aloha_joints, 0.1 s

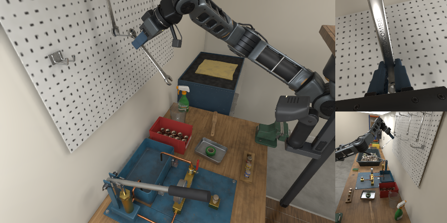R joints 13 112 -66 68 61 -92 52, 1010 214 699, 75 -1 -66, 1 100 0, 18. Torso joints 421. Camera 640 779 917, 33 -71 -62, -91 -41 -2
[0.219, 1.952, -1.150, 1.194, 1.061, -1.611, 0.907, 0.19, 0.421]

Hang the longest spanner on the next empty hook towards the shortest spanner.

[0.186, 1.979, -1.130, 1.113, 1.110, -1.662, 0.860, 0.00, 0.421]
